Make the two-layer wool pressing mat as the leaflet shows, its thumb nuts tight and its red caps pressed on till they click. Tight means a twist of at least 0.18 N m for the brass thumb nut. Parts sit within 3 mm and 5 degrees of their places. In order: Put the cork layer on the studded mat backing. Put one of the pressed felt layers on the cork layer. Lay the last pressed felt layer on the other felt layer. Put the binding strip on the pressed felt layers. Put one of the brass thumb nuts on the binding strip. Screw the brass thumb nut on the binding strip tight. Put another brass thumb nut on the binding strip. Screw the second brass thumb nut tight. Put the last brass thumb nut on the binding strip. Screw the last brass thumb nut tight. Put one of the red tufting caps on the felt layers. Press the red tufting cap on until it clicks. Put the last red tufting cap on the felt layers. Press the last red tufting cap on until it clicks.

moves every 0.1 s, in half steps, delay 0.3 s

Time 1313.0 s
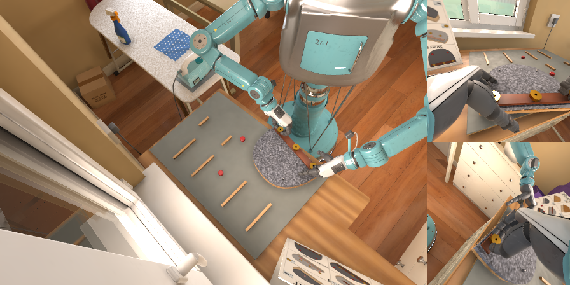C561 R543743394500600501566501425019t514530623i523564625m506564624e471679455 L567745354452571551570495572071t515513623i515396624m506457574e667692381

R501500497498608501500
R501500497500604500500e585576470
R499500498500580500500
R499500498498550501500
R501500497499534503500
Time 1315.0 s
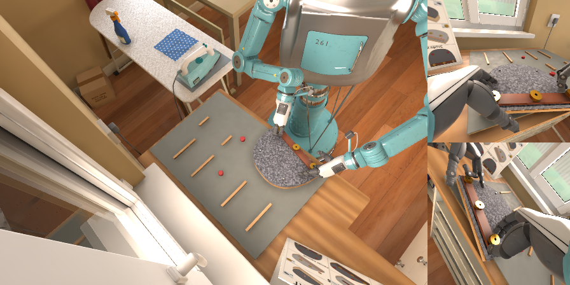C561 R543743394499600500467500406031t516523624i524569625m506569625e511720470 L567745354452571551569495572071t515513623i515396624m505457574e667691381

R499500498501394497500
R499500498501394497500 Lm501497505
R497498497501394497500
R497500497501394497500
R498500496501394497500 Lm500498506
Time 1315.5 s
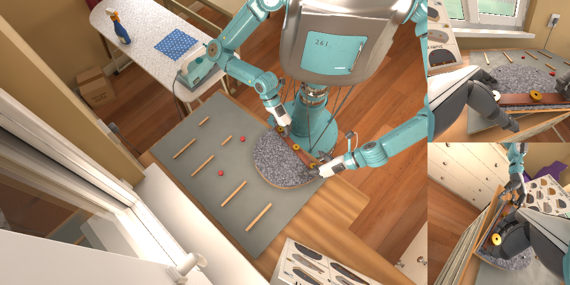C561 R543743394499600500559501419034t515522624i524571625m507571625e484703469 L567745354452571551569495572071t515513623i515396624m505457574e667692381

R500500496501394497500
R500498496501394497500
R501498497501394497500
R499500498500394500500
R499502498501394502500 Lm499498507
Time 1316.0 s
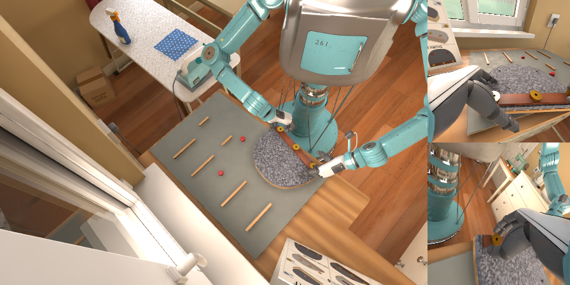C561 R542743394499600500600501501034t515522624i524571625m507571625e481694453 L567745354452571551570495572072t515513623i515396624m507456573e667692381

R499500498501394502500
R501500497501392502500e546458422
R500500496501392502500e538430419 Lm499498506
R498500496501394502500e535416423
R498502496500396500500e539422434
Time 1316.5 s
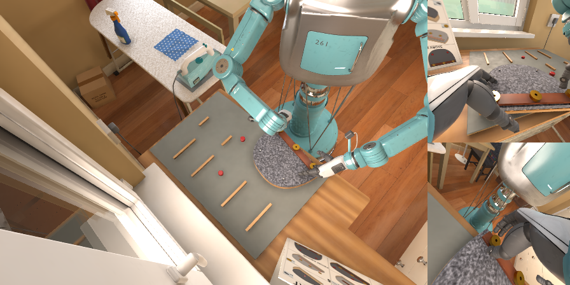C561 R543742394501600499556500583034t515522624i524571625m507571625e493691432 L567745354452571551570495572071t515513623i515396624m506457574e667692381

R497502497500396500500e541436449
R497500497501396502500e540444458
R499500498501412502500
R501502497500438500500
R499502498500464500500
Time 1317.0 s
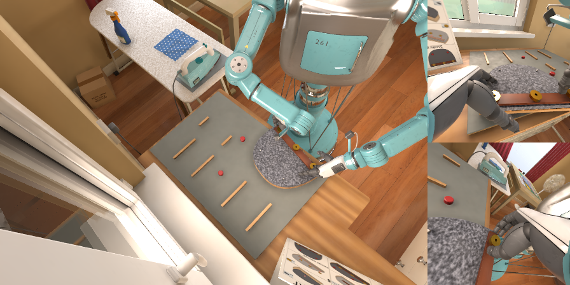C561 R542742394500600500464501593034t515522624i524571625m507571625e503673414 L567745354452571551570495572071t515513623i515396624m505457574e667691381

Lm501498506
hold
hold
hold
hold
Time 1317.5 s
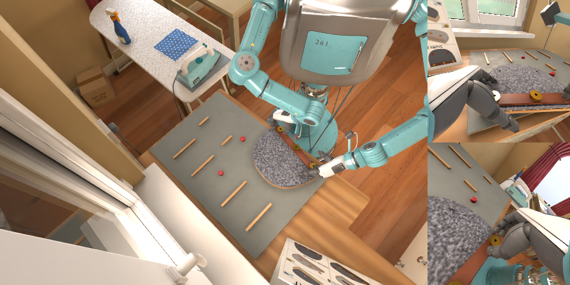C561 R542742394500600500430500571034t515522624i524571625m507571625e507668410 L567745354452571551570495572071t515513623i515396624m507457574e667692381

hold
hold
hold
hold
Lm499499506
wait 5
Lm500498505
Rt500504500i500498500m500497500
Rt500510500i500492500m500491500
R501502497t500503499i500500501m500499500
Rt501508498i500498500m500498499 Lm500497505
Rt501514496i499496498m500497498
Rt501518495i499493498m499493498
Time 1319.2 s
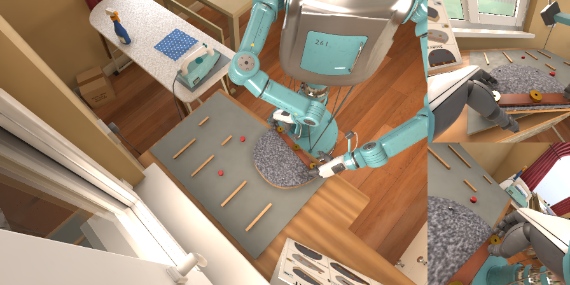C561 R542742394500600500430500572025t515526625i524566625m507566625e507668410 L567745354452571551570495572071t515513623i515396624m506457574e667692381

hold
Rt501517495i499494499m500494498
Rt502517495
hold
R496500502502504499500t502518494 Lm499498506
R496502500502518499500e496498502
R497502499500538500500
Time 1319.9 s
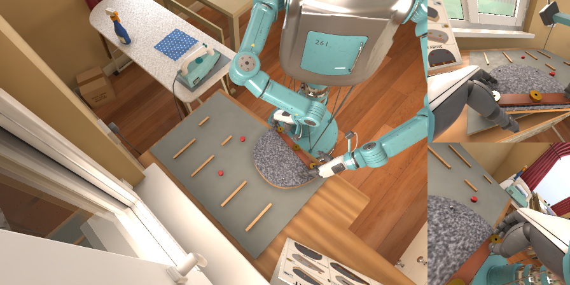C561 R543743393500600499430500572019t515529624i523564624m506564624e507668410 L567745354452571552570495572071t515513623i515396624m506457574e667692381

R498502501500570500500 Lm500498506
R496502502502594499500
R496502502502606499500e459514525
R498502501502608499500
R498502501502608499500
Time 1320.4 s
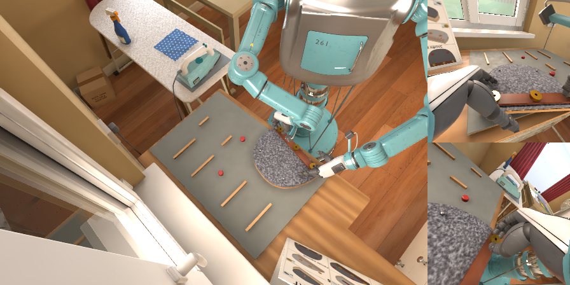C561 R543743393500600499453501588019t515530624i523564625m507564624e506669411 L567745354452571551570495572071t515513623i515396624m506457574e667691381

R498502501502606499500
R499502503500606500500e433506556
R499502503500608500500
R500502500501608497500
R500502500501608497500e437496574 Lm501498506
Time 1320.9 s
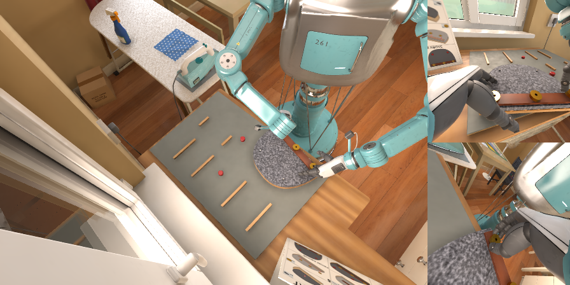C561 R542743394500600500544500590019t515530623i523564625m507564624e493673421 L567745354452571551570495572071t515513623i515396624m506457574e667692381

R500502500502608499500
R500502500500604500500
R500502500499596498500
R500502500499590498500t502516496i499493498m499493498e474500554
R502502499501586497500e485532559
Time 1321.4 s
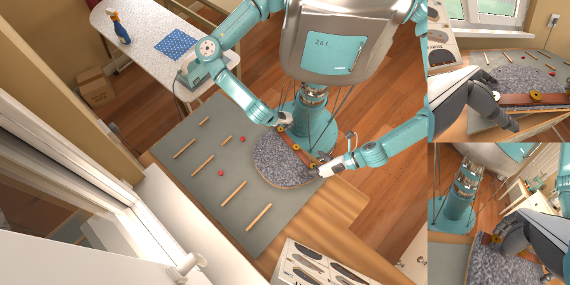C561 R542743394499600500599501514019t515530623i523564625m507565624e477672438 L567745354452571551570495572071t515513623i515396624m507457574e667692381

R502500499499586498500e499564566
R502502499499592498500e513580564
R501502497500600500500 Lm499499507
R500502496500606500500
R500502496498608501500
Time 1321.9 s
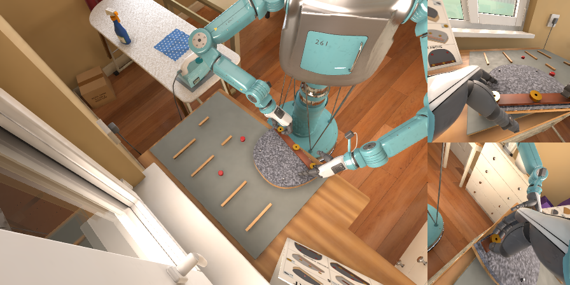C561 R543743394499600501578501438019t514531624i523564625m506565624e471677454 L567745354452571552570495572071t515513623i515396624m507457574e667692381

R498500496498608501500 Lm499498506
R498500495498608501500 Lm499498505
R498500495498598501500
R498500496498568501500
R497500497501544502500e540524482
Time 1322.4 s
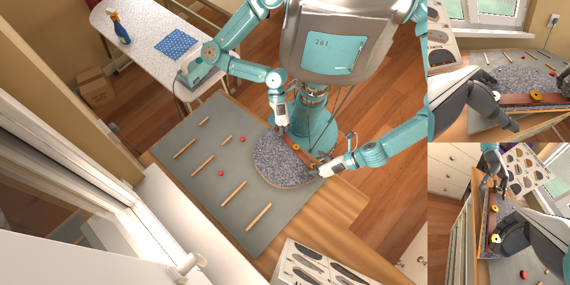C561 R543743394500600501497501400019t515531624i523564625m506564624e482697459 L567745354452571551570495572071t515513623i515396624m506457575e667692381

R497500497501532502500
R497502497501530502500
R497502497500530500500 Lm500497505
R503498492497528499500e557536510 Lm500497504
R499498494498530501500t501511497i500495499m500496499e608568550
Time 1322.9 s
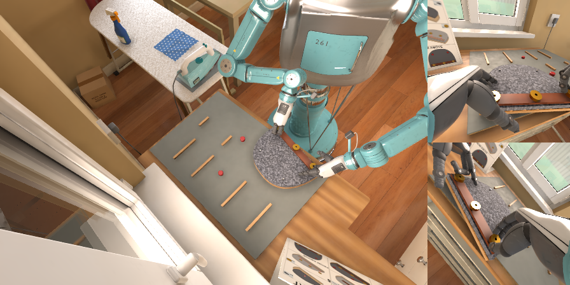C561 R543743394501600500443500418019t516530624i523564625m506564624e497709454 L567745354452571551570495572071t515513623i515396624m506457575e667691381

R498500496500536500500t501503500i500499500m500499500e641572566 Lm500498505
R496502500503530501500t502500500i500502500m500500499e624546552
R496502500501500502500t501499500i500502500m500501500
R497502499499464503500t501499500i500503500m500502500
R499502498498426501500t501498500i500503500m500503500
